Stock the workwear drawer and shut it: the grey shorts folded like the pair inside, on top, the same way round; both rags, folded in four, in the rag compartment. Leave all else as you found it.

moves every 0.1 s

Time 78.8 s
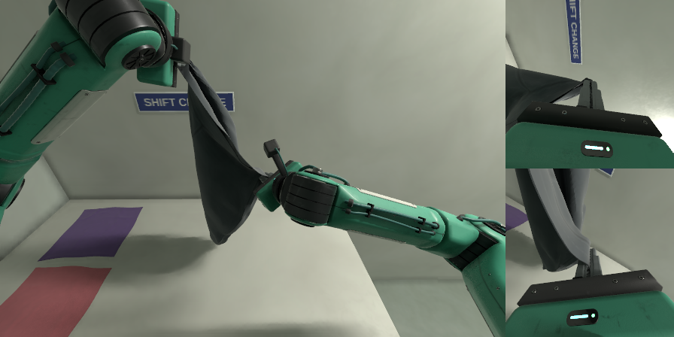C532 R509580361472542587574452547003e610589314 L462511369500523597515404523002e387551314 E500531

R524479503502498487500 L492502499499499498500
R523478504502498487500 L492503499499499498500
R522477504503499487500 L491504499498500499500
R521476504503499487500 L491504499498500499500
R520476503502498487500 L491505499499499498500
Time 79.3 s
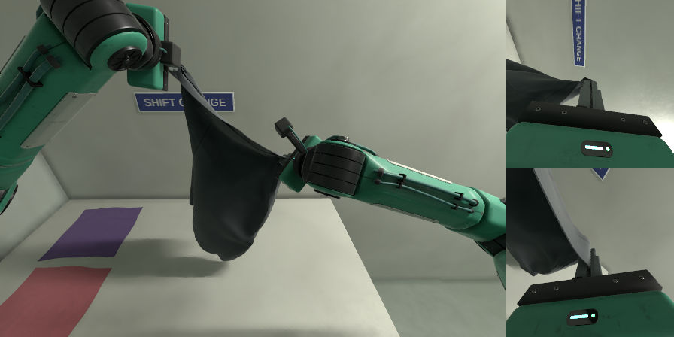C532 R521568364480544588558434547003e618576311 L458514369499526596513404526002e384554312 E500531

R518476503502498487500 L492506499499499498500
R517477503502498487500 L493507499
R515478503502498487500 L493507499498499499500
R514478502503499488500e505480496 L493508499497499498500
R513478502503499488500e504479496 L495510499497499497500
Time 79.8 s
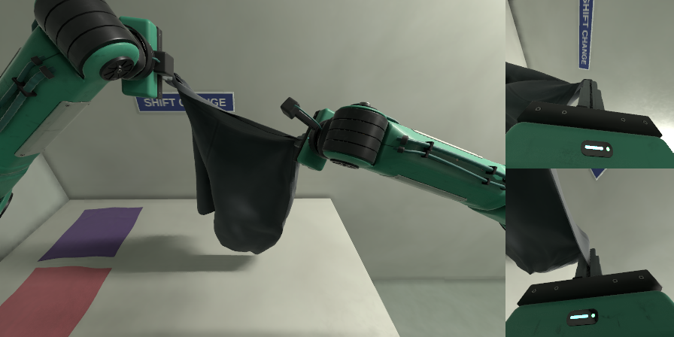C532 R529557366487544589539420545003e623564309 L454519369499530595509405530002e381557311 E500531

R512478502502498487500 L496512498497499497500e494508497
R511478502502498487500 L496514498497499497500
R510478502503498488500 L495515498497499497500
R510479502503498488500 L496517498497499497500
R510479502502499488500 L497519499497499497500
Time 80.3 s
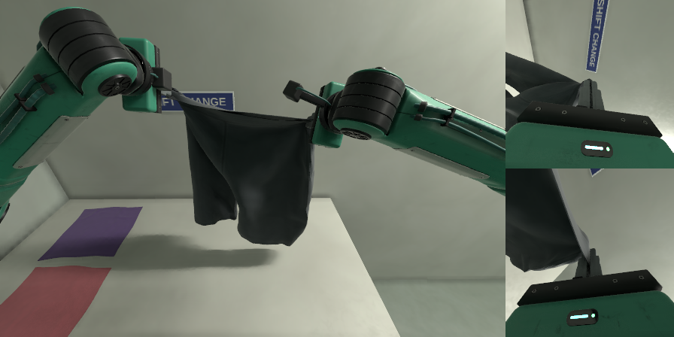C532 R535545368494543590517412543003e624554307 L452527369499536593503407536002e379561309 E500531

R509479502502499487500 L497520499497499497500
R506479501502498487500 L497522498497499497500
R505480501503498489500 L498521498497499498500e494512496
R503487500502499493500 L499512498
L500503498499500500500
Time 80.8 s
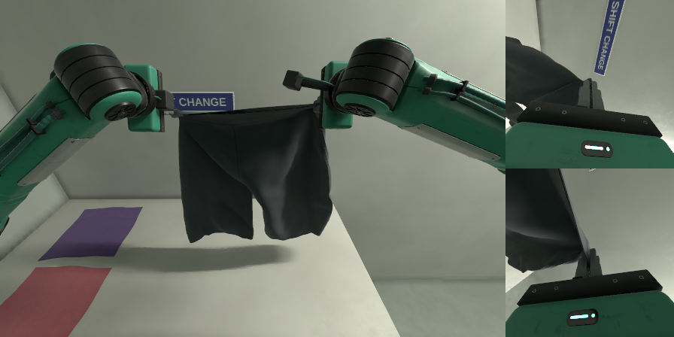C532 R537537370499541591500409541003e624547306 L451537369500540592500408540002e376568308 E500531

hold
hold
hold
hold
hold
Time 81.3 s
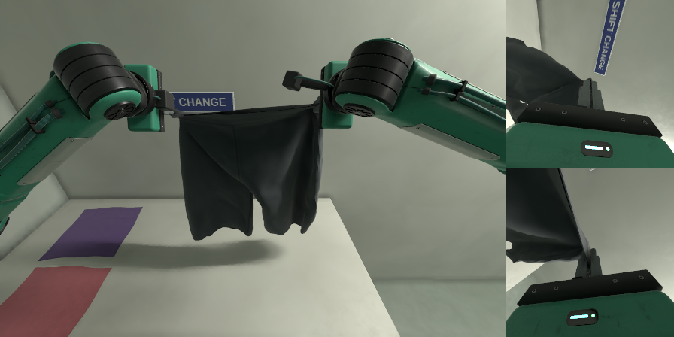C532 R537537370499541591500409541003e623547306 L451537369500541591500409541002e376568308 E500531

hold
hold
hold
hold
hold
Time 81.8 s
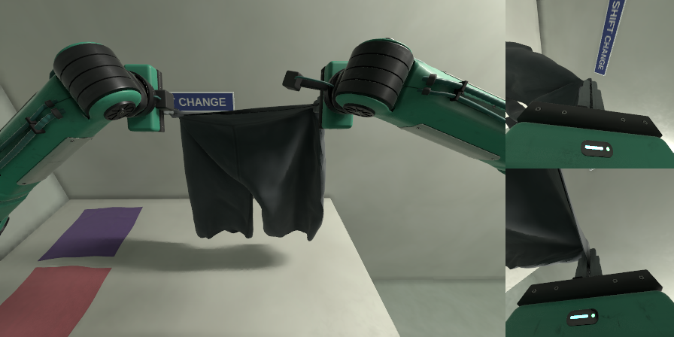C532 R537537370499541591500409541003e623547306 L451537369500541591500409541002e376568308 E500531

hold
hold
hold
hold
hold
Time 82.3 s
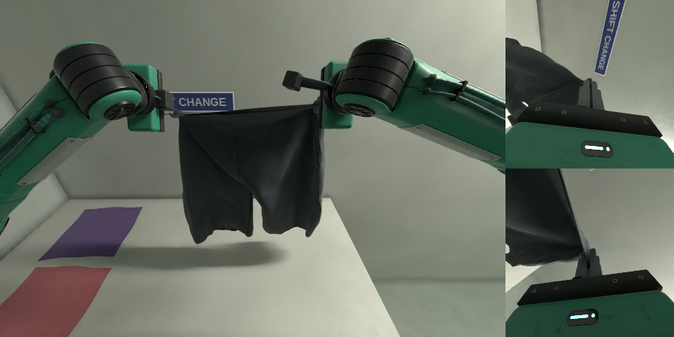C532 R537537370499541591500409541003e623547306 L451537369500541591500409541002e376568308 E500531

hold
hold
hold
hold
hold
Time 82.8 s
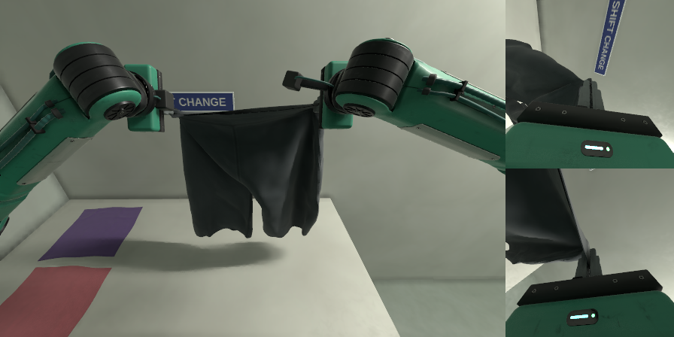C532 R537537370499541591500409541003e623547306 L451537369500541591500409541002e376568308 E500531

hold
hold
hold
hold
hold
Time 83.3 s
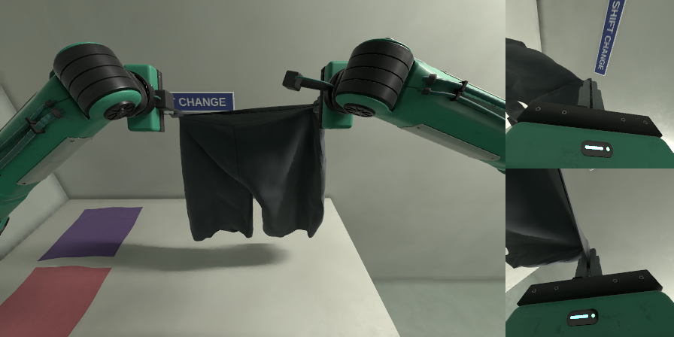C532 R537537370499541591500409541003e623547306 L451537369500541591500409541002e376568308 E500531

hold
hold
hold
hold
hold
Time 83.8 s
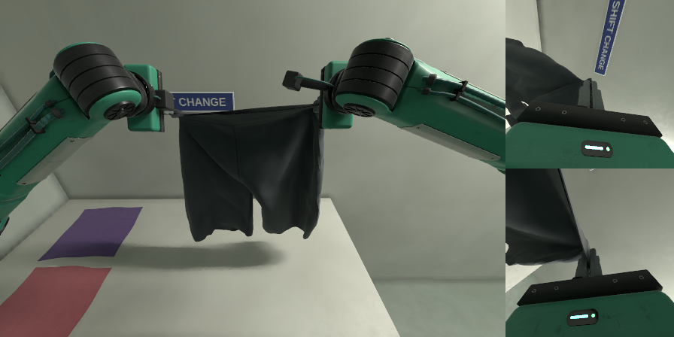C532 R537537370499541591500409541003e623547306 L451537369500541591500409541002e376568308 E500531

hold
hold
hold
hold
hold
